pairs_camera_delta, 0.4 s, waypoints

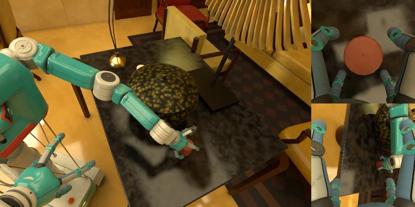R -234 154 444, 9 -18 98, 100 -1 -10, 126, tips 0 -73 123, 72 0 123, 0 72 123, -72 0 123. L 139 188 786, 54 40 74, 75 17 -64, 94, tips 0 54 123, 53 0 123, 0 -54 123, -54 0 123. Camera 782, 8 -63 -78

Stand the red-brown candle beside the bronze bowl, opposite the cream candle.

R: position x=+0 y=-1 z=+0 rotation rx=+0.0 ry=+0.0 rz=+0.0 | L: position x=-24 y=-42 z=-59 rotation rx=+0.0 ry=-0.1 rz=+0.0 grip=+17 thumb thumb_x=+0 thumb_y=+9 thumb_z=+0 index index_x=+9 index_y=+0 index_z=+0 middle middle_x=+0 middle_y=-8 middle_z=+0 ring ring_x=-9 ring_y=+0 ring_z=+0
